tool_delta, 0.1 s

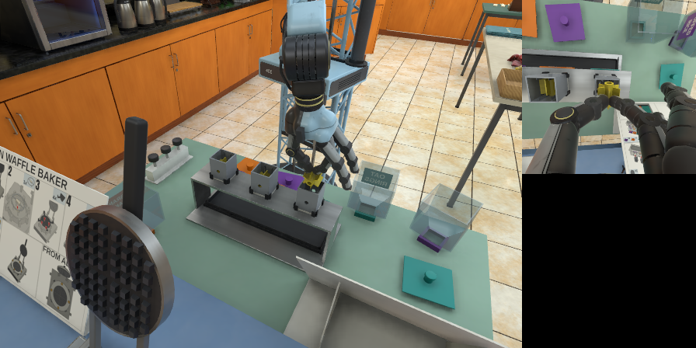R 137 454 625, 17 98 8, 87 -11 -48, 0, tips 0 -12 175, 30 95 176, 0 9 177, -30 94 176. Camera 732, 1 61 79, 100 -2 0

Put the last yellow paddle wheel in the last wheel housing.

R499499503500500500501t500508497m500489495r500501500
